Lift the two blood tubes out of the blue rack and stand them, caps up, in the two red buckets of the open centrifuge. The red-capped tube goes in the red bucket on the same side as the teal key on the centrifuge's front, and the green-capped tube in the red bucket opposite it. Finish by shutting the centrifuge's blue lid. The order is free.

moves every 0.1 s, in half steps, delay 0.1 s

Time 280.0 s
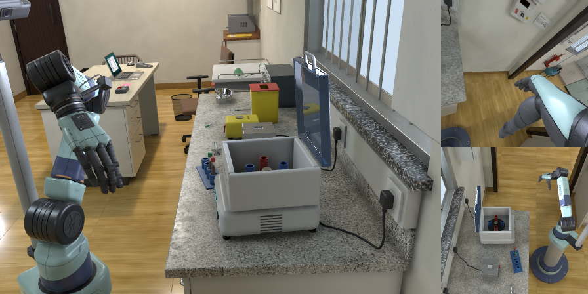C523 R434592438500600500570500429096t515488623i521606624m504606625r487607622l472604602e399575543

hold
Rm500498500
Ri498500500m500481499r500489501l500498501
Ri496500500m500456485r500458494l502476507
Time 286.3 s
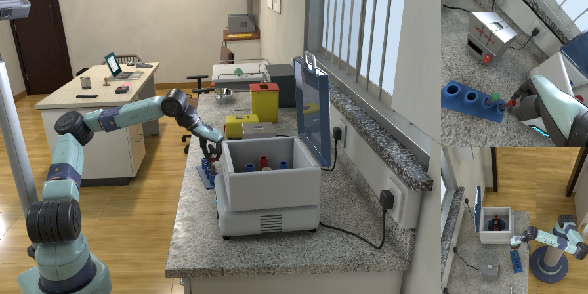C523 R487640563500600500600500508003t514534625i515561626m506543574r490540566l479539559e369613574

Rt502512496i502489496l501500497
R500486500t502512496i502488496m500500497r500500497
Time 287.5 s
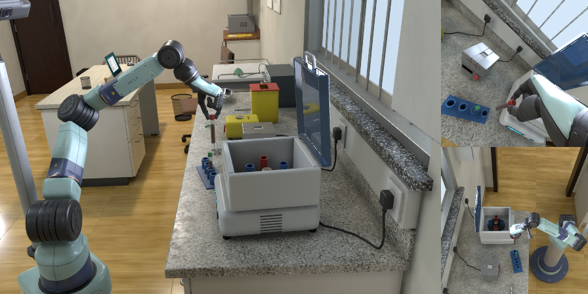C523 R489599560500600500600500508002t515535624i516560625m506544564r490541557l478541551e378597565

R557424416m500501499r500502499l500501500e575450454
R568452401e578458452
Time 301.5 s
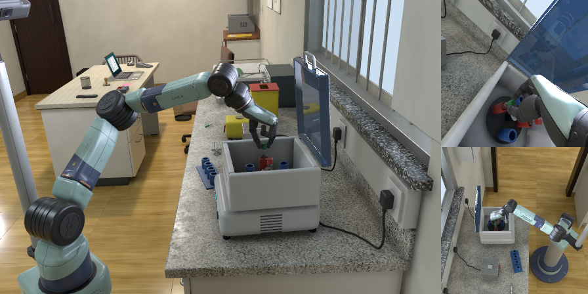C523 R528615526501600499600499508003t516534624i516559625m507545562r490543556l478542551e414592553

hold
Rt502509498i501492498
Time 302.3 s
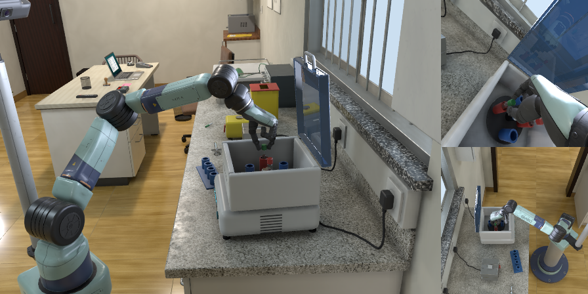C523 R528616526501600499600499508007t515532625i516563625m507545562r490543556l478542551e414592553

Rm500499504r500499504l500499503
Rm499499508r500497505l501498505
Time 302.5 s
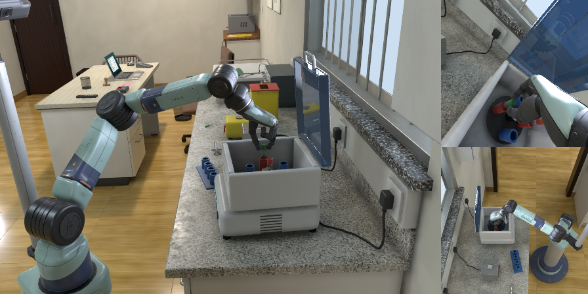C523 R528616526501600499600499508008t515531625i516563625m507545564r490542557l478542552e414592553

Rm499500504r500499506l501499503
Rl500500502
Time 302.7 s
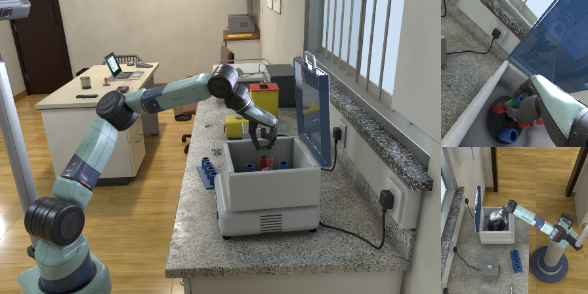C523 R528616526501600499600499508008t515530625i516563625m506544569r490540561l478540555e414592553

Rm500500502r500501503l500500502
Rr500500502
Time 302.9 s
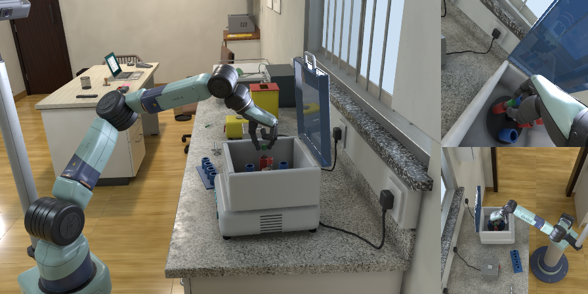C523 R528616526501600499600499508009t515530625i516563625m506544569r490540563l478540556e414592553

R500486500t500497500i499503500r500500502l500500502
R500462500m500500502
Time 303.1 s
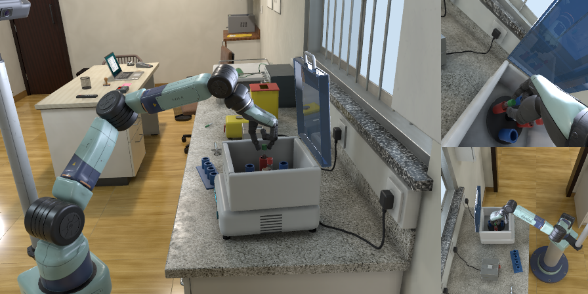C523 R528616526501600499600499508009t515530625i516563625m506544571r490540565l478540558e414592553

R501430497501500497500m500500502l501500501e508484480
R503402497501500491500m500500502e508476474
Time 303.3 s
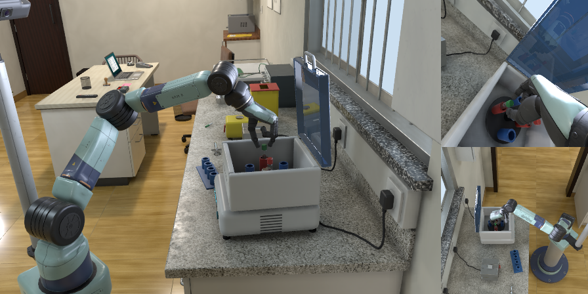C523 R528612526501600499600499508012t515528625i515566625m506544572r490540566l478540558e414591552

R506382494503500484500m500500502l501499501e502472471
R509372488502500476500
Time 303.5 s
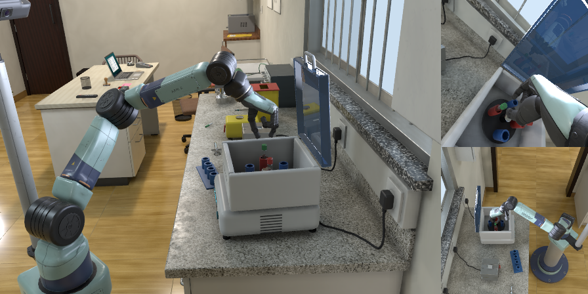C523 R528603526504600500600496508013t515527624i515566626m506544573r490540566l479540559e415590550

R513372483503500467500
R516372479503500463500
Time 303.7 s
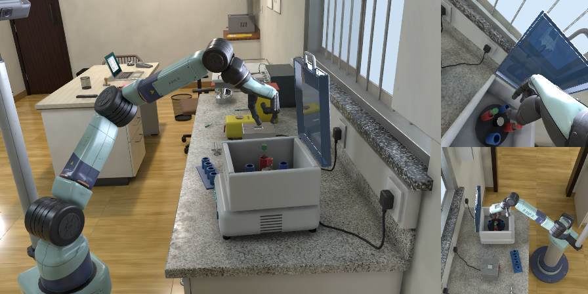C523 R529592525511599500599489507013t515527624i515566626m506544574r490540566l479539559e415587548

R519374476504500458500
R520374474504500458500e491474476
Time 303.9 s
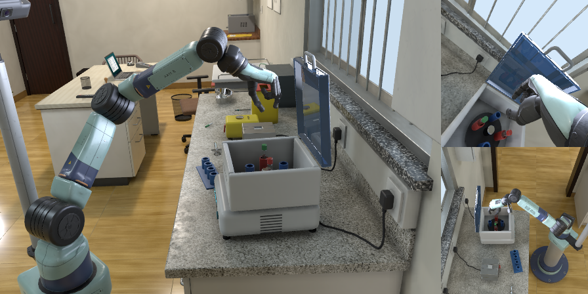C523 R531581523522597501597478507013t515527624i515566626m506544574r490540566l479539559e414584545

R520374474503500456500e496478476
R522374473504500458500e501478472
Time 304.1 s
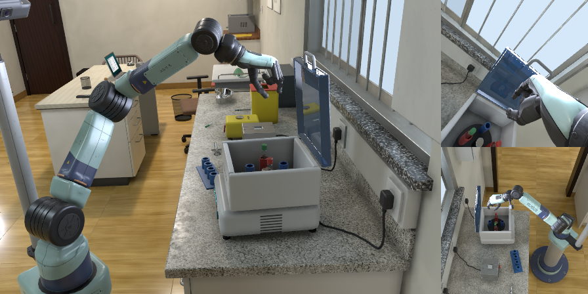C523 R533570521534594502594465507013t515527624i515566626m506544574r490540566l479539559e413581543

R525376476503500461500e510478464
R532378476504500464500e526480454
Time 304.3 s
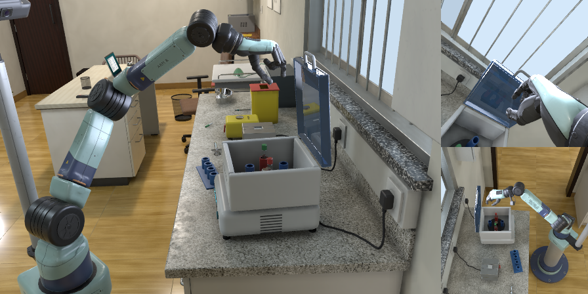C523 R536559518546589503589454507013t515527624i515566626m506544574r490540566l479539559e413579540

R548396480503500473500e550490446
R572426487
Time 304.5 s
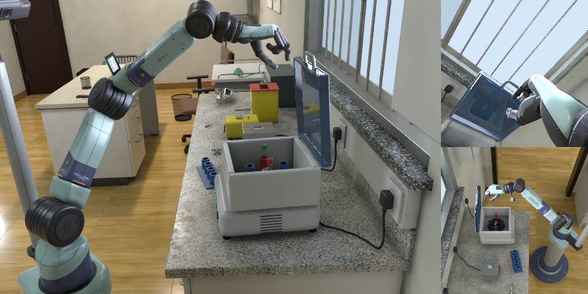C523 R539549516554584504584446506013t515527624i515566626m506544574r490540566l479539559e415578537

R583468495501500491500
R578508499
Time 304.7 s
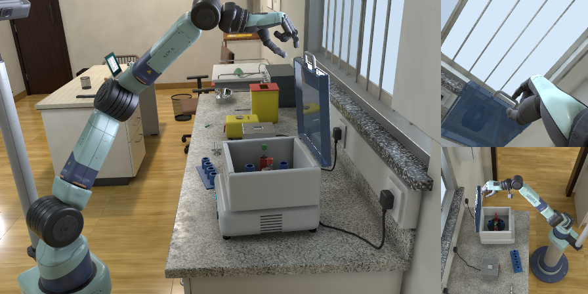C523 R545542516558582504581442506013t515527624i515566626m506544574r490540566l479539559e421577531

R561532503
R544540503
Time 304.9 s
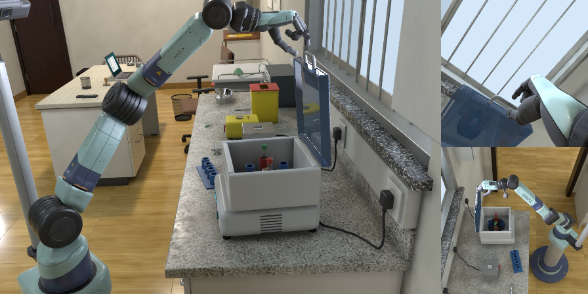C523 R552543516558581504581441506013t515527624i515566626m506544574r490540566l479539559e428579527

R526532501
hold
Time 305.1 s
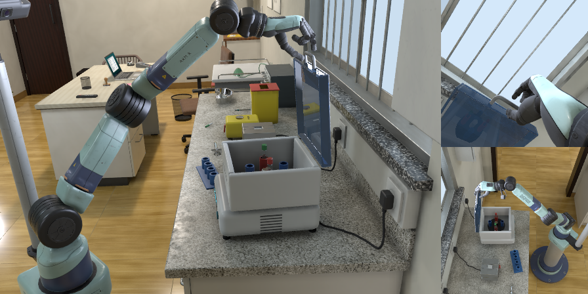C523 R555547516559581504581441506013t515527624i515566626m506544574r490540566l479539559e430581526

R504506501
hold
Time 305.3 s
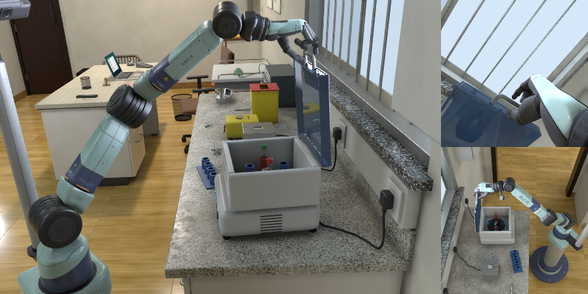C523 R556548516559581504580441506013t515527624i515566626m506544574r490540566l479539559e431581527

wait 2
Rt500505500i501494500
hold
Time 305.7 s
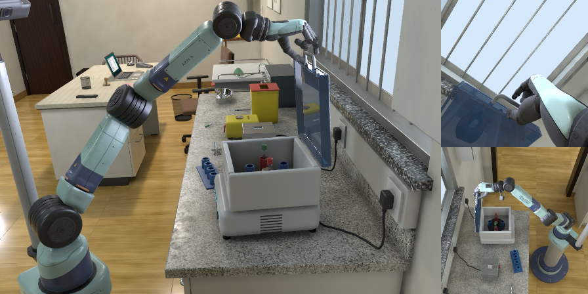C523 R556548516559581504580441506013t515527624i515566626m506544574r490540566l479539559e431581527

Rt500505500i501494500
Rt500505500i500494500
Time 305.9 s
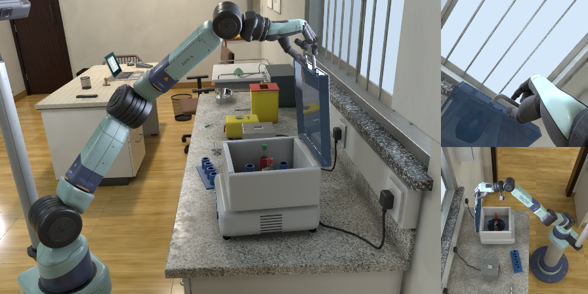C523 R556548516559581504580441506006t515531625i516561626m506544574r490540566l479539559e431581527

Rt500505500
Rt500502499i500497499
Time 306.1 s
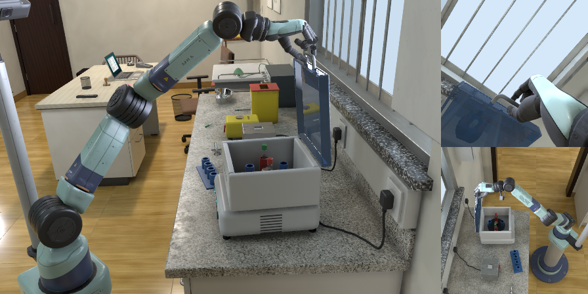C523 R556548516559581504580441506002t515534625i516558626m506544574r490540566l479539559e431581527

R498500501t500507498i501492498m500500499r500500499l500500499
R487502498t500502500i500499500m500499500r500500501l500499500
R471502498t500504499i501496499r500500499
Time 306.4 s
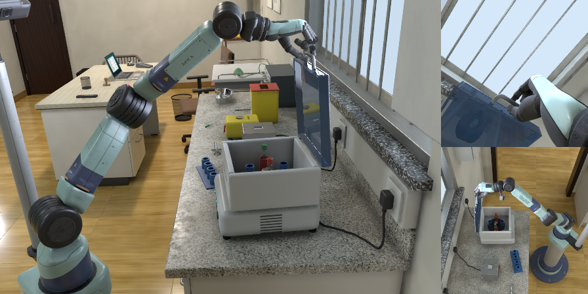C523 R556548516559581504580441506000t515536624i516556625m506544574r490540566l479539559e431581527

R452506496t501509497i502490496m500500497r500500498l500500498
R437510495t501511496i502488495m500500497r500500497l501500497
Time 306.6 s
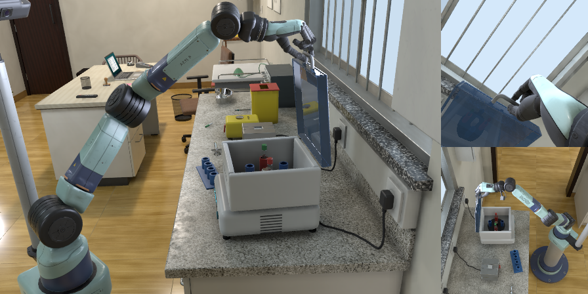C523 R555548516559581504580441506000t515537624i516556626m506543574r490540566l479539559e429581529

R420516495t501508497i501492497m500500497r500500497l501501497
R404524494499500498500t501509497i501491497m500500497r500500497l501501497e398482554
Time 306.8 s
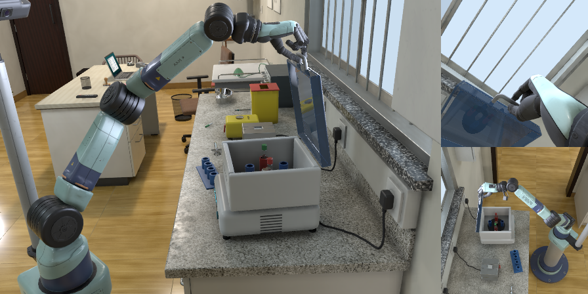C523 R550549515559581504580441506000t515538624i517554625m506543572r490540564l479539557e423579532

R393534492t501512496i502489496m500500497r500500497e384486557
R387544492499500498500t501513496i502488496m500500497r500500497l500500498e377492553
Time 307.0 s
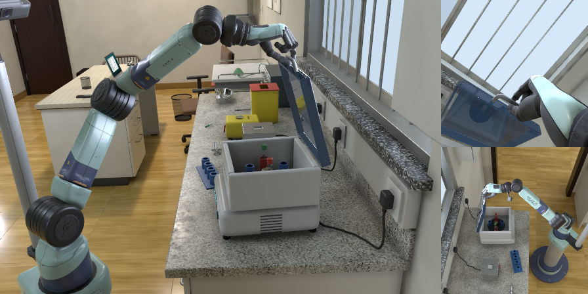C523 R542551515560580505580440506000t515538624i516554625m506543570r490540562l479540556e415578537

R386554490i502490496m500500497r500501497l500500498e377498549
R388562492499500498500t501510497i501491497m500500497l500500498e382506545
